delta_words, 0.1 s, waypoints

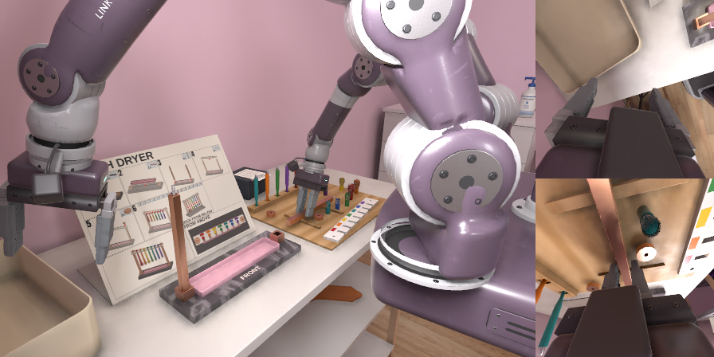R 108 454 943, -20 95 -23, 74 0 -67, 24. L -276 237 391, -25 97 3, 95 25 18, 94. Base. Camera 486, 0 35 94, 100 1 0

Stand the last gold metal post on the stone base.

R down 3 near 1 tipaway 0 L right 0 tipaway 0 B500500500
